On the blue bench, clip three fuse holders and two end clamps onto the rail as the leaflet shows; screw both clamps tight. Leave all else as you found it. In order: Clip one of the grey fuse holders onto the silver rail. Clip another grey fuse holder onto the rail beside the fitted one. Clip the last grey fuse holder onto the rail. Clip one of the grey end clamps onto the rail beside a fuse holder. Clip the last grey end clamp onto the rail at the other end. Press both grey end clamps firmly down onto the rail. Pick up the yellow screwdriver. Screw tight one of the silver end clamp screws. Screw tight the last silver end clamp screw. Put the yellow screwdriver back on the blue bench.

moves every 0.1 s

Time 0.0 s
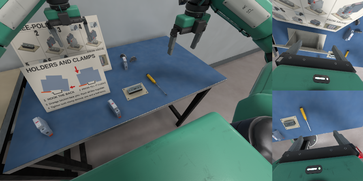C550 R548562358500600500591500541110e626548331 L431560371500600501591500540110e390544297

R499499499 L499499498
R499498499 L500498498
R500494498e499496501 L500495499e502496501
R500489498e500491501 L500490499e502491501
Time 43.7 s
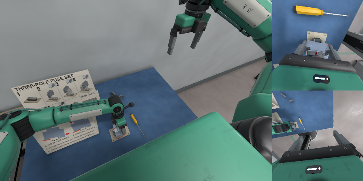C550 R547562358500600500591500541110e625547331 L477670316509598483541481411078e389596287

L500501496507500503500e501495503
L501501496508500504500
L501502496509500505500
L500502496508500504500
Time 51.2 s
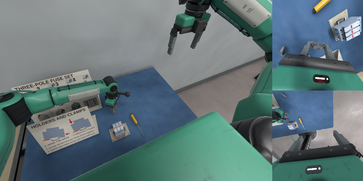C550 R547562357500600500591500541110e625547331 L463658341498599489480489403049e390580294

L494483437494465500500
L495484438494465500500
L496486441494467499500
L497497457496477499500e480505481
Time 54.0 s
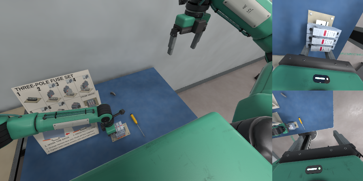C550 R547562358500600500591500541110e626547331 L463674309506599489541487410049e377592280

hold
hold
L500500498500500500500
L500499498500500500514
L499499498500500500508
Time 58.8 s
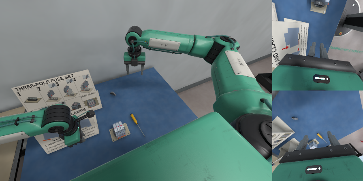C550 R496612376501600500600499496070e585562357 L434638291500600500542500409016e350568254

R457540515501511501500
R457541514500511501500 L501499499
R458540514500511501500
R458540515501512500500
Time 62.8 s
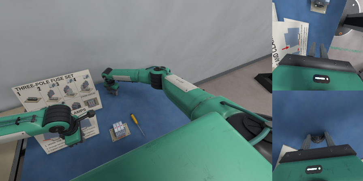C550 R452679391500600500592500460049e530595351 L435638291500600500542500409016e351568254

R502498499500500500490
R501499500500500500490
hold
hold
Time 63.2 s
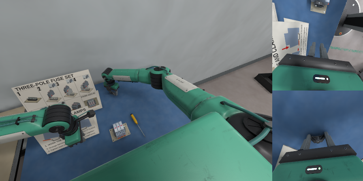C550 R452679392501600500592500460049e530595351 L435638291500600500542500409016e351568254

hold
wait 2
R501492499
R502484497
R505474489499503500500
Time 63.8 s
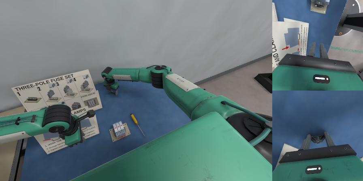C550 R452676391500600501592500460049e531593352 L435638291500600500542500409016e351568254

R510468478499507499500
R517472462498511497500
R523479448497515496500
R526484441497517496500
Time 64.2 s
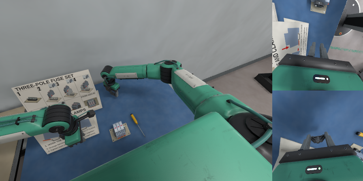C550 R458665376503600498584496447049e544589356 L435638291500600500542500409016e351568254

R526484439496517496500
R526484439496517496500
R526484440496518496500
R526484440495518496500
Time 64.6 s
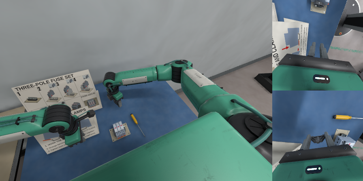C550 R469658350507599493568490427049e556589356 L435638291500600500542500409016e351568254

R525484440495517496500
R525485439495517496500
R523487443495516497500
R517497457496513498500
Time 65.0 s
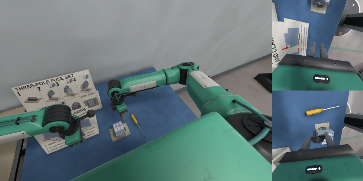C550 R480652326509598484547482414049e564592355 L435638291500600500542500409016e351568254

R511507473497508499500
R505510487
R502507495
R501503499
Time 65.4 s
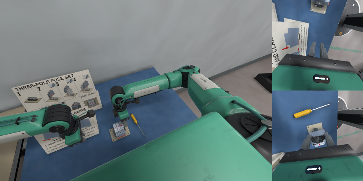C550 R482655318508598481541479411049e566595353 L435638291500600500542500409016e351568254

R501501499
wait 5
R500499499
hold
hold
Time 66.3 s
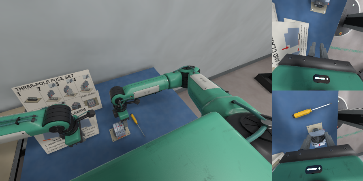C550 R482656318508598481541479411049e566596353 L435638291500600500542500409016e351568254

hold
R500503500
R500508500
R501516500
R501524499500499500500
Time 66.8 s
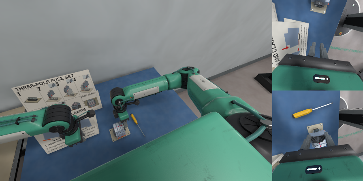C550 R482659319509598481541479411049e566597353 L435638291500600500542500409016e351568254

R500528499
R499527499
R499521498
R499513499
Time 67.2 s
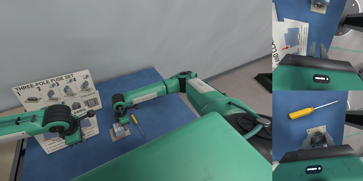C550 R482671318509598481541479411049e565602350 L435638291500600500542500409016e351568254

R500508498
R501505497
R502502495501500501500
R503501494502500501500
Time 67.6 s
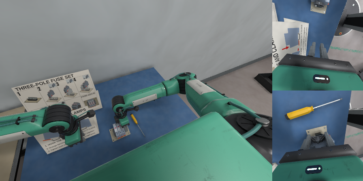C550 R482673318508598482542480411049e565603350 L435638291500600500542500409016e351568254

R503501495503500501500
R502501497505500502500
R501501498505500502500
R501501498503500502500
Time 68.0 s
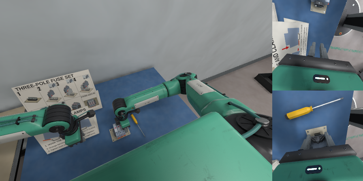C550 R482673317505599489542488410049e566604349 L435638291500600500542500409016e351568254

hold
R501500498
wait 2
R501500499
R501500499500500500514
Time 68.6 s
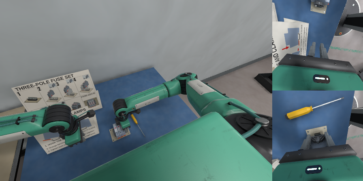C550 R482673317504599490542489410049e566604349 L435638291500600500542500409016e351568254

R501500499500500500508
hold
hold
R500497500501500500500
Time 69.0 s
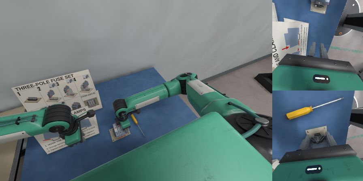C550 R482674317504599490542489410057e566604349 L435638291500600500542500409016e351568254

R500490501503500501500
R500482502506500502500
R501479502507500503500e500488506
R501481500506500503500
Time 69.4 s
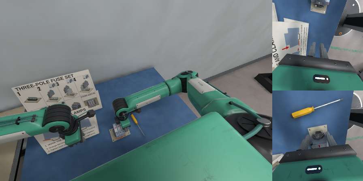C550 R482667318501600497542496409057e567601351 L435638291500600500542500409016e351568254

R501489499
R501496499501500500500
hold
R501500499500500500460
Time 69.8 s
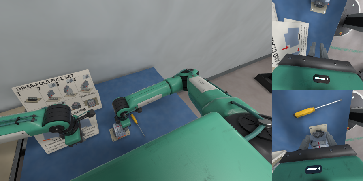C550 R482665318500600500542500409057e567599352 L435638291500600500542500409016e351568254

R501500499500500500460
R501500499500500500466
hold
hold
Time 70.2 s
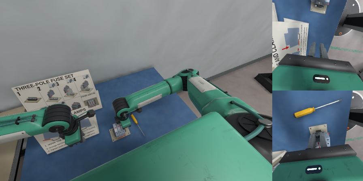C550 R482665318500600500542500409015e567599352 L435638291500600500542500409016e351568254

R500502499
R501506499
R501506498
R502506497
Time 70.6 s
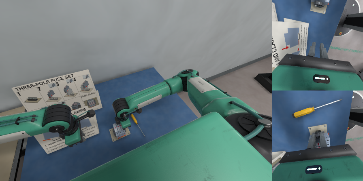C550 R482666318500600500542500409015e567600352 L435638291500600500542500409016e351568255

R502508497
R502508498
hold
hold
R501503500
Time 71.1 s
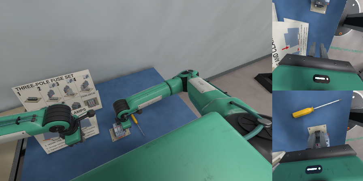C550 R482667317500600500542500409015e567600351 L435638291500600500542500409016e351568255

R501499501
R501492501
R501485500500499500540
R500475498500497500540
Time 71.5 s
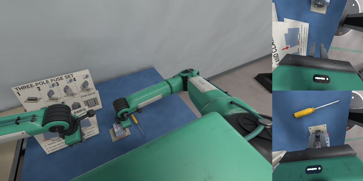C550 R483663317500600500543500410025e567599352 L435638291500600500542500409016e351568254

R498470497500493500540
R495477497500479500540
R494490497500465500539
R494496496500459500500
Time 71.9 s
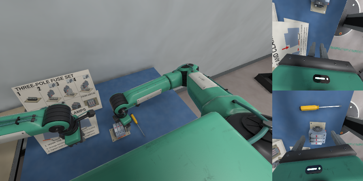C550 R481655316500600500568500426100e564593355 L435638291500600500542500409016e351568254

R493497495500459500500
R492499494500458500500
R491500494500458500500
R490500495500459500500
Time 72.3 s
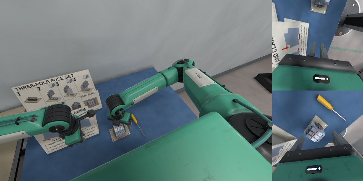C550 R477654314500600500598500481100e557587357 L435638291500600500542500409016e351568254

R491500494500460501500
R493500495500465501500
R495500496500472500500
R496499497500482500500
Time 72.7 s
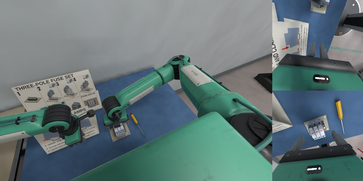C550 R474655313500600500596500528100e551584358 L435638291500600500542500409016e351568254

R498499498500489500500
hold
R500500499500498500500
hold
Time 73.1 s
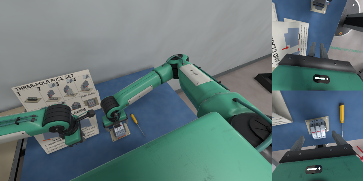C550 R473655312500600500591500542100e550583358 L435638291500600500542500409016e351568254

hold
hold
R502506500
R502513501501500500496
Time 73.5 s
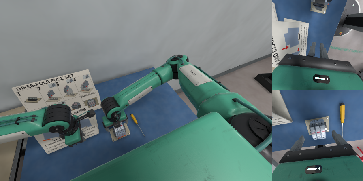C550 R473657312500600500591500542099e550583358 L435638291500600500542500409016e351568254

R502519501
R502523501
R502524501
R502523499
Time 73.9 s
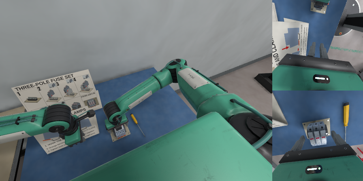C550 R473666313501600500591499542096e550588357 L435638291500600500542500409016e351568254

R501519499
R501515499500499501460
R501509500500500501460
R501504500500500500460
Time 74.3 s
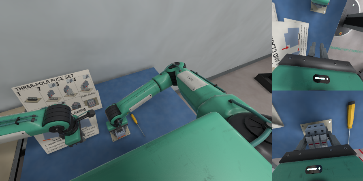C550 R473672313500600500590500543072e550592355 L435638291500600500542500409016e351568254

R501501500500500500460
R501501500500500500460
R501501500501500500460
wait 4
R501501500500500500514
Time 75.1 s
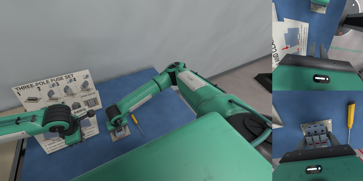C550 R473672313500600500590500543071e550592356 L435638291500600500542500409016e351568255

hold
hold
hold
R501497499
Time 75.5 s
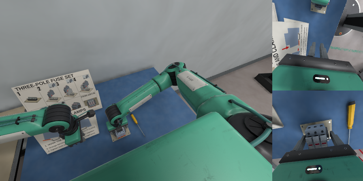C550 R473673313500600500590500543085e550592355 L435638291500600500542500409016e351568254

R501488499
R500477499e499485505
R500468499
R500464499
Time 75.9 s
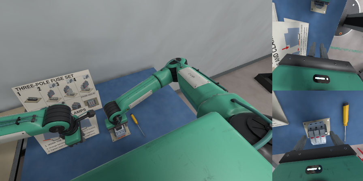C550 R473663313500600500590500543085e550587357 L435638291500600500542500409016e351568254

R501466500
R501472499
R501484499
hold
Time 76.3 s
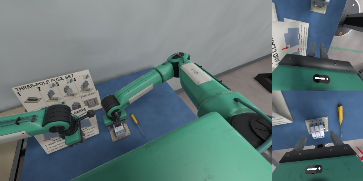C550 R473653313500600500590500543085e551581359 L435638291500600500542500409016e351568254

hold
R501499499
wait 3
R513503508500499500460
R527507517500497500500
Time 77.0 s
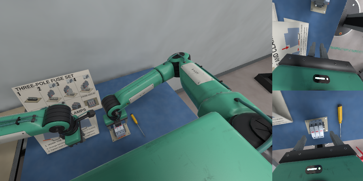C550 R476654314500600500590500543078e553581359 L435638291500600500542500409016e351568255

R541510525500495500500
R549513529500495500500
R547517528500495500500
R538521522500496500500
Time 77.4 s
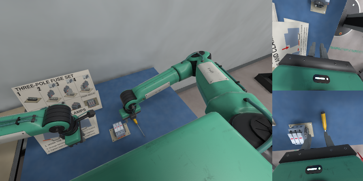C550 R493659326500600500587500550045e575578357 L435638291500600500542500409016e351568254

R521519513
R507514504
R500506500
R500502499
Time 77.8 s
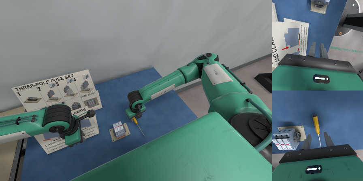C550 R499666329500600500586500551045e581580355 L435638291500600500542500409016e351568254

hold
hold
hold
hold
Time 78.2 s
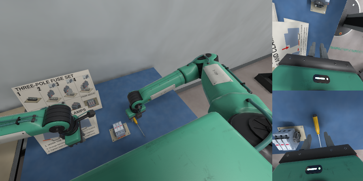C550 R499666329500600500586500551045e581580355 L435638291500600500542500409016e351568254

R500509499
R500519499
R500525499
R501526500
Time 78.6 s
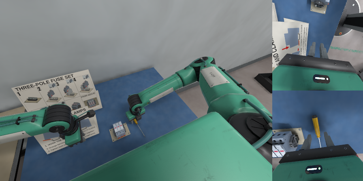C550 R499675329500600500586500551045e580584355 L435638291500600500542500409016e351568254

R501520499e495508499
R500512499
hold
hold
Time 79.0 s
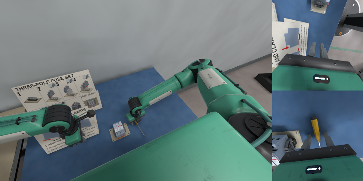C550 R499679329500600500586500551045e579587354 L435638291500600500542500409016e351568254

R500499499501500500460
R501499499500500500460
R501499499500500500466
hold
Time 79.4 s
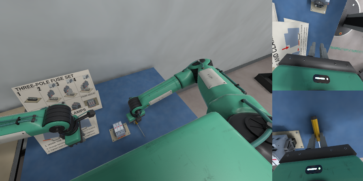C550 R499679329500600500586500551016e579586354 L435638291500600500542500409016e351568254

hold
hold
R500493499 L507498506501501498528
R500486499 L515497514502503496500
R500478502503497502500 L526495526503504493500e510501520
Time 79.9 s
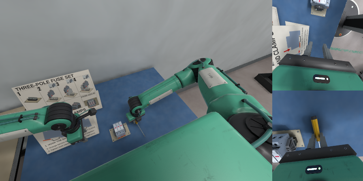C550 R499677329500600500586500551016e579585355 L438637294503600501540500408045e352568257

R499473505506492504500 L535492536504506490500e515502526
R497474509511484508500 L541490541505507488500e518504528
R495479510515478512500 L543490542505507487500
R494481510516475516500 L543490542505507487500
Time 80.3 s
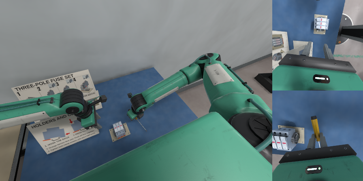C550 R497666333487598514573500569016e585579354 L454634311520598506531500405044e360570269

R493480510515474518500 L542490543504506487500
R493479510513474519500 L542490542504506487500
R493479509511475519500 L541489541504507487500
R493480508509475521500 L536491535503506488500e522510520
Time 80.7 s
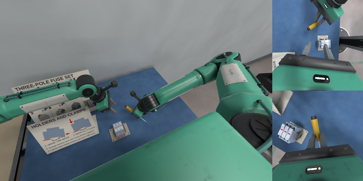C550 R494657337454586521541500591016e601574349 L472629330539592508521500402044e370575280

R493480506506474522500e537491479 L529492529502504490500
R493479505504474522500 L520494520502503493500
R493479504503476522500 L512496511502502495500
R494481503501480519500 L505498504
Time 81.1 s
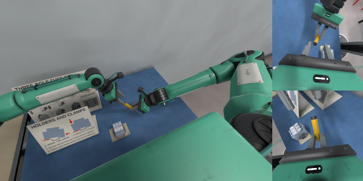C550 R490649340424565503504500600016e612568342 L481627339549587507516500401044e376578285

R495483503500484515500
R497488502499488510500
R499493500499493506500
R500497499500497503500
